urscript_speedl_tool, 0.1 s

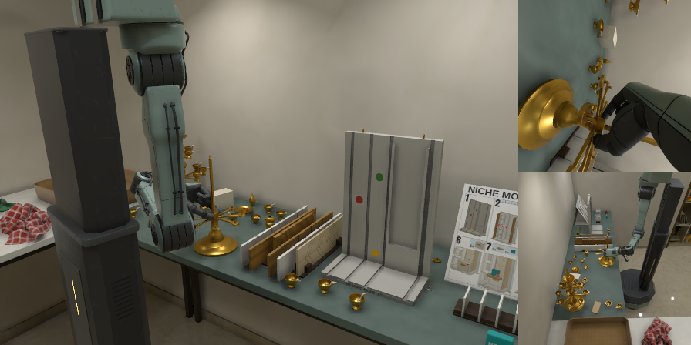R -180 550 1350, 82 51 -25, 30 -1 95, 20, tips 20 29 148, 22 81 150, 8 54 76, -14 52 68. Base. Camera 1484, -1 29 96, 100 3 0

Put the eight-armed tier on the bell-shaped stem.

speedl(in_tool([0.000, 0.000, 0.000, 0.00, 0.00, 0.00]), a=5)
rq_move(199)
set_thumb([-0.010, 0.004, 0.000])
set_index([-0.011, 0.005, 0.000])
set_middle([0.000, 0.003, 0.013])
set_ring([0.000, -0.008, 0.022])
set_base([0.000, 0.000, 0.00])
